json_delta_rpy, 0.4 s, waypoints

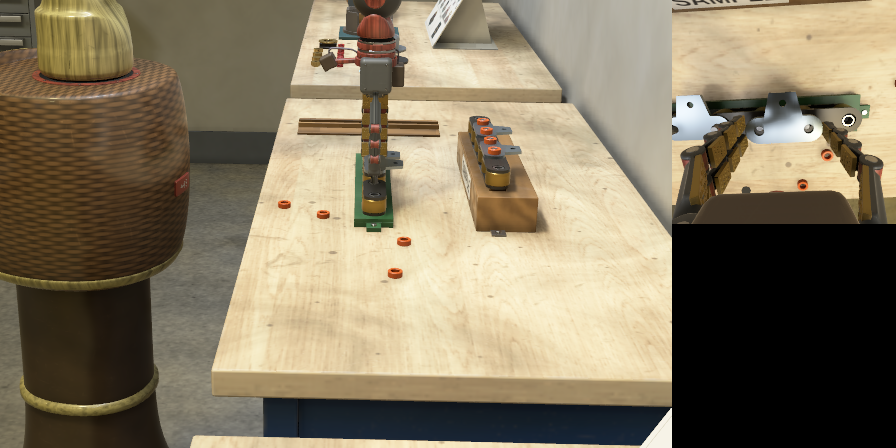R 530 59 81, 0 1 -100, 20 -98 0, 98. Base. Camera 891 -1743 623, -22 92 -34, 97 23 1

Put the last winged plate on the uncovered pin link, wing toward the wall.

{"arm": {"position": {"x": -0.3, "y": 1.1, "z": -10.1}, "rotation": {"roll": -0.1, "pitch": 0.1, "yaw": -0.5}, "grip": 0.67}, "base": {"forward": 0.1, "left": 0.0, "turn_left": 0.0}}
